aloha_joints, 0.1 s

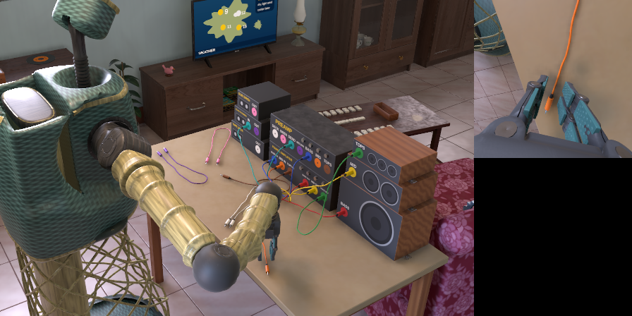R joints 141 97 20 133 72 80 -18, 438 -455 47, 0 0 -100, 86 -51 0, 30. Torso joints 650. Base. Camera -527 -1670 1350, 49 70 -52, 83 -56 1
[2.454, 1.701, 0.348, 2.327, 1.262, 1.397, -0.317, 0.27, 0.650, 0.000, 0.000, 0.000]

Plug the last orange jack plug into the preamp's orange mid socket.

[2.450, 1.696, 0.338, 2.324, 1.254, 1.382, -0.312, 0.27, 0.650, 0.000, 0.000, 0.000]
